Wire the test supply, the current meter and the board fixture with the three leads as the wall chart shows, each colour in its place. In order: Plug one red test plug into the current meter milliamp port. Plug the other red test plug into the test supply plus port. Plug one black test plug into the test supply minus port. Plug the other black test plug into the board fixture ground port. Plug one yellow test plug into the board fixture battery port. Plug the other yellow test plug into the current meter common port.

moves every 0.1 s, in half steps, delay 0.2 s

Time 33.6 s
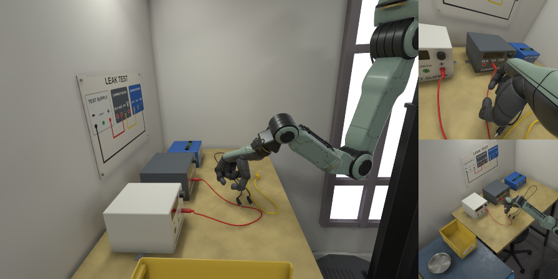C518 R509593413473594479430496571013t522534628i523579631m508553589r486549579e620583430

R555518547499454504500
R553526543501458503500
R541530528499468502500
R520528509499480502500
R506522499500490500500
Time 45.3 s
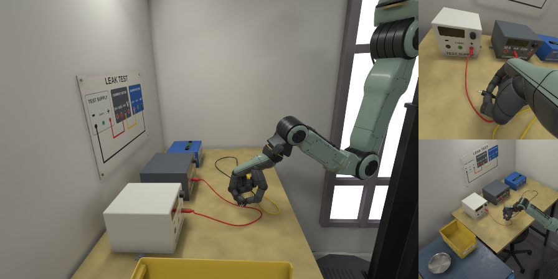C518 R517598395487593466421511561000t523542629i525566631m508554576r486551567e621583428

R462494457497550493500
R460496456495548494500
R457498456493548496500
R454500457493550496500
R454502457495548497500
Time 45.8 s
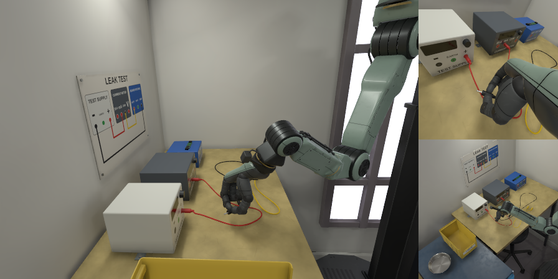C518 R507597384478593470455518588000t523542629i525566631m508554576r486551567e606577416

R453502459495544497500
R454504461494542498500
R454508469494538498500
R455510474494532498500
R464510482496524499500
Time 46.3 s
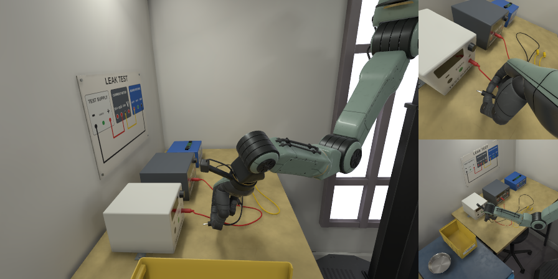C518 R493598372469592477497523597000t523542629i525566631m508554576r486551567e588562402

R474510492497516501500
R487506498
hold
hold
hold
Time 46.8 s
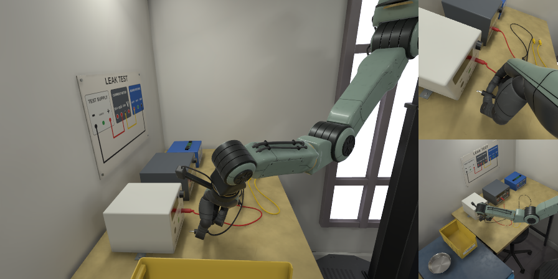C518 R486601369466592480513526596000t523542629i525566631m508554576r486551567e578550395

hold
hold
R486500503
R473498504
R467498502
R467498502499498502500
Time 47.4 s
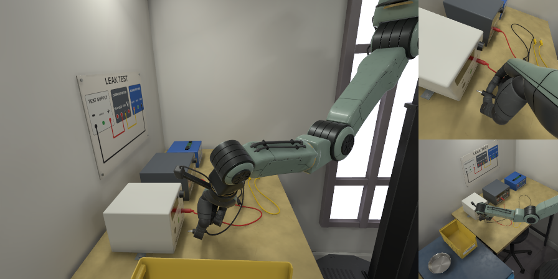C518 R484601369465592480513526596000t523542629i525566631m508554576r486551567e577549396

R476498503
R483500503
R487498501
R490498500
R492500502
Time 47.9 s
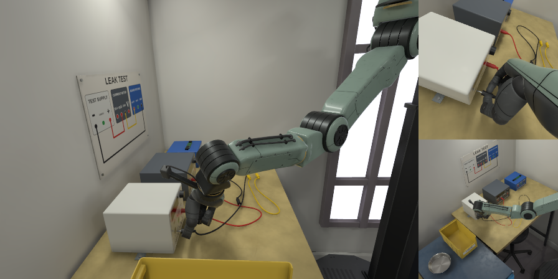C518 R476600370465591479512526596000t523542629i525566631m508554576r486551567e571541395

R492500502
hold
R496500499
hold
hold
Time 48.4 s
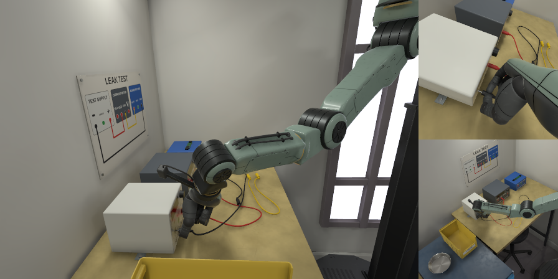C518 R475601370465591479512526596000t523542629i525566631m508554576r486551567e570540394

R494498498
R491496496
R485498497
R479500498
R481496497
R482496498
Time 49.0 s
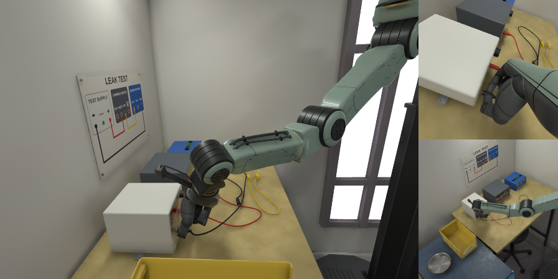C518 R474601370465592480513526596000t523543628i525566631m508554576r486551567e568536394

R482496498
R485496497
R487496498t503515492i504483489r500501500
hold
R487498498
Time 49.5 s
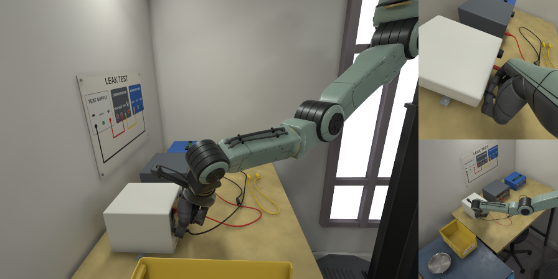C518 R472600370465592480513526596000t522543628i525567631m508554576r486551567e566534393

hold
hold
R492498497
R497498498
R502498497
R502498497
